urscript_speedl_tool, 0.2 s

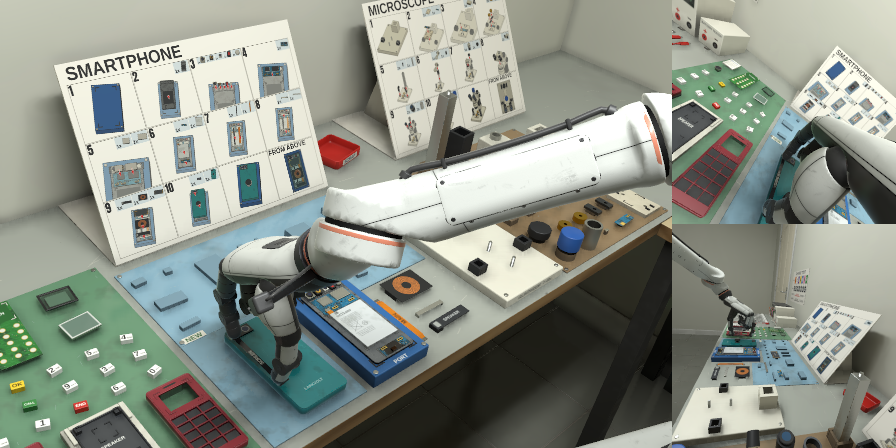R -26 688 707, 1 100 0, -66 1 75, 50, tips 21 17 177, 22 114 178, 9 64 89, -14 60 80, -31 59 73. Base. Camera 740, 6 57 82, 99 -11 0

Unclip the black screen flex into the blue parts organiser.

speedl(in_tool([0.075, 0.014, 0.083, 0.00, 0.00, 0.00]), a=5)
rq_move(189)
set_thumb([0.000, 0.000, 0.000])
set_index([0.000, 0.000, 0.000])
set_middle([0.000, 0.000, 0.000])
set_ring([0.000, 0.000, 0.000])
set_little([0.000, 0.000, 0.000])
set_base([0.000, 0.000, 0.00])
